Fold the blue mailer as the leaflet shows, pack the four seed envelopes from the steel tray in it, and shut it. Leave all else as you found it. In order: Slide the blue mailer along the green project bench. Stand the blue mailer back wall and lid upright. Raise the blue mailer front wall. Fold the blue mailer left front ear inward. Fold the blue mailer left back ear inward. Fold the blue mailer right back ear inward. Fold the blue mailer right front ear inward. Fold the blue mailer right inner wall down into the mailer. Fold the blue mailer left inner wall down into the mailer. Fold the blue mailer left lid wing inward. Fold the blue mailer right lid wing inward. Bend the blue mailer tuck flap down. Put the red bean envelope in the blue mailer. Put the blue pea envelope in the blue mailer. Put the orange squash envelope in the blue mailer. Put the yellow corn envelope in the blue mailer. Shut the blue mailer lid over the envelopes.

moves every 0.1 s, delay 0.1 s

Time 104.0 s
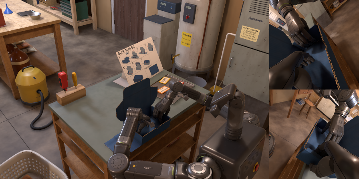C534 R547749536500600500424500436008t516540623i520567624m503559626r488565622l472584610e632733552 L515753515491599507444501417085t513504624i521404625m504404625r487404622l472403606e486719419

R497495497t504531485i500496499m501483493l500499500
Rt504532484i500496499m500482492r500498500
R497495497t504533482i500496499m501480491r500498500
R496494497t505534481l500499500
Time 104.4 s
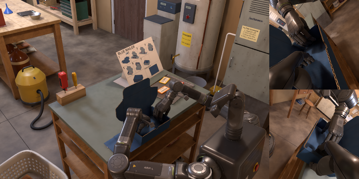C534 R547748536501600500424500435004t515541623i520561622m502560627r488562622l472583610e632733552 L515753515491599507444501417085t513504624i521404625m504404625r487404622l472403606e486719419

Rt505535480i500497499m504479490
Rt505536479
Rl500499500
Rm506479489r501494498
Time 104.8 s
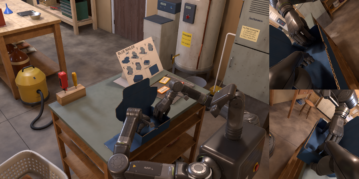C534 R547748535501600500424500435004t514541624i520560622m499559627r487561622l472582610e631733552 L515753515491599507444501417085t513504624i520404625m504404625r487404622l472403606e486719419

hold
hold
R497494498r500497499l500499500
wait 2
R498497498
R498500498
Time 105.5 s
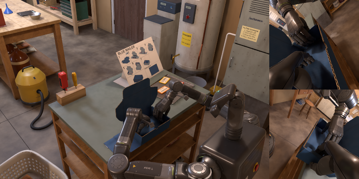C534 R546748536501600500424500435004t516541624i520560622m504559628r487560622l472580610e631733552 L515753515492599508444502417085t513505624i521404625m504404625r487404622l472403606e486719419

R498503499
R499505499
R499508499
R500510499t505536479i500499500m501478488l500499500
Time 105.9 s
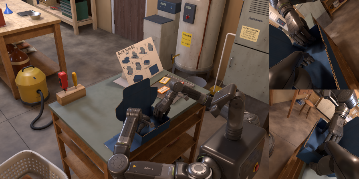C534 R547749536499600500424499435004t516541624i520561622m504559628r487561622l472580610e632734552 L515753515491599508444501417085t512504624i520404625m504404625r487404622l472403606e486719419

hold
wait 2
R499506499t502519492i500499500m500488495r500498499
R498502499t499500500i500499500m500499500r500499500
R498499499t500499500i500501500m500501500r500501500l500501500
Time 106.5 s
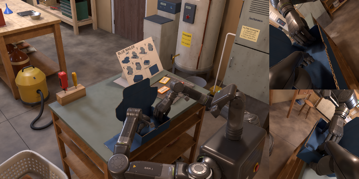C534 R547749536499600500424499435005t515541624i520561623m504560628r487561621l472579610e632734552 L515753515491599507444501417085t512504624i520404625m504404625r487404622l472403606e486719419

R498495499t500499500i500502500m501502500r500502500l500502500
R497492500500500500500t500500499i500503500r500503500l500503500
R497489501500499500500t500499499i500503500m500502499r500503500l500504500
R497488502t500489500i500511502m500510499r500508500l500509499
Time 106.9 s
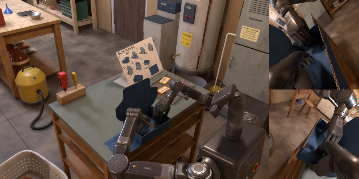C534 R546747535499600500424500435011t515537624i520563623m504562628r487564622l472582610e631732552 L515753515491599507444501417085t512504624i520404625m504404625r487404622l472403606e486719419

R498486502t500483499i500514502m500511498r500508500l500509499
R499482502t500485500i501512502m500507499l501505499
R500477502t500493500i501505501m500502499l501499500
R502473503500499500500t500499501i501500501l501497501
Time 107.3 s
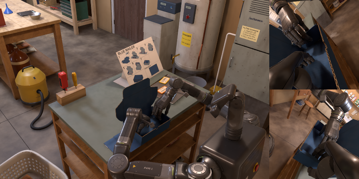C534 R546741536500600500424500435038t515521624i521578625m504572626r487572622l472591609e629729553 L515753515491599507444501417085t512504624i520404625m504404625r487404622l472403606e486719419

R504474505i500497500l500497501
R508480507t500501500i500496500l500498500
R510489509t500501500i500496500l500496500
R509499507i500496500l499498500
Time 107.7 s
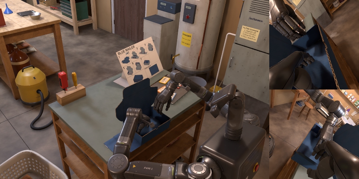C534 R548732539499600500425499434036t515522624i521574625m504572625r487572622l473586609e629725554 L515753515491599507444501417085t512504624i520404625m504404625r487404622l472403606e486719419

R505506505l500495500
R501509502l500495500
R500509501l501494500
R499510500l500495500
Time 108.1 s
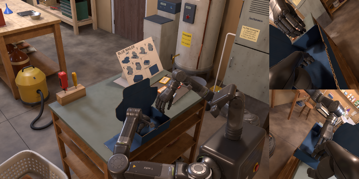C534 R550734540500600500425500434034t515522624i521571625m504572625r487572622l472581609e630726554 L515753515491599507444501417085t512504624i520404625m504404625r487404622l472403606e486719419

R500511500l500495500
R500515500l500496500
R500517501l500497500
R499517500
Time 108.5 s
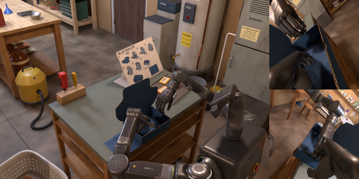C534 R549735540497600499425497434033t515522624i521570624m504570625r487572622l472575609e631727553 L515753515491599507444501417085t512504624i520403625m504404625r487404622l472403606e486719419

R498516499i500502502
R497516499i500503502
R497516499i500504502m499504502
R497516499i501507503
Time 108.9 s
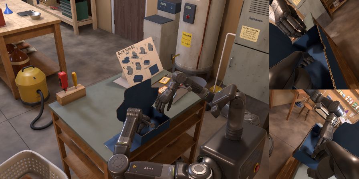C534 R548735539497600498425497434030t515522624i521566624m504569624r487572622l472574609e631728553 L515753515491599507444501417085t511504624i520403625m504404625r487404622l472403606e486719419

R497516498i501509503m499505502
R497516499i501510503
Ri501514503m501500500
Ri501516503m501498499
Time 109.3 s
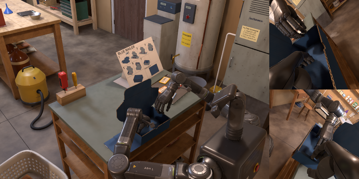C534 R548735538497600498425497434031t515522624i521563624m503574626r487572622l472574609e630728553 L515753515491599507444501417085t512504624i520403625m504404625r487404622l472403606e486719419

R500515501502500497500i501518504
Ri501519504
R500511501t500495500i501526503m500504500r500505500l500505500 Lt503499500i501500500m500499500r500499500l500499500
R500504501t500489500i501535501m500510500r500511500l501508500 Lt504503500i501496500m500496500r500495500l500496498
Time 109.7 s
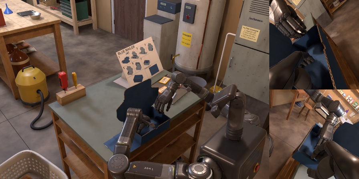C534 R548735538498600499425498434032t515521624i521565624m504572625r487573622l472575609e630728553 L515753515491599507444501417085t511504624i520403625m504404625r487403622l472403606e486719419

R498496500t500485500i501543498m500515500r501514500l500515499 Lt504507499i501492500m500491500r500491500l500494497
R495485500501502499500t500483500i500525496m500517500r501516500l501513499 Lt504508499i501493500m500491500r500491500l500494497
R488477498502505501500t500484500i499503499m500515500r500515500l500512498 Lt504509498i501492499
R477477494504510503500t500490500i499493502 Lt504509498i501496499
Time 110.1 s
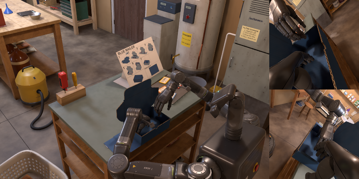C534 R547731539499600500423500436081t515502625i521604623m504592625r488592622l473592608e627725554 L515753515491599508444501417096t513510623i521396625m504396624r487393622l472396603e486719419

R474482492504510503500i500493502l500505498 Lt504506498m500497501
R484490494502507502500i500496501 Li500497498m500497501
R495497498 L498505497t504503499m500497502
L498491497t505502499i500498499
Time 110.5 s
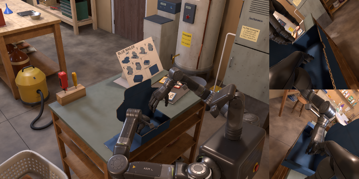C534 R540726536497600504417499444084t515497625i521597625m504596625r487597622l473597606e623722553 L515753515492599508444502417096t514513622i521395624m504394624r487393622l472395602e486719418

L496475496498499500500
L496458494500498498500t502498501i500497499
L494450488502497496500t499498502i500498500m500501500e495479490
L490450482504496494500m500502499e494482481
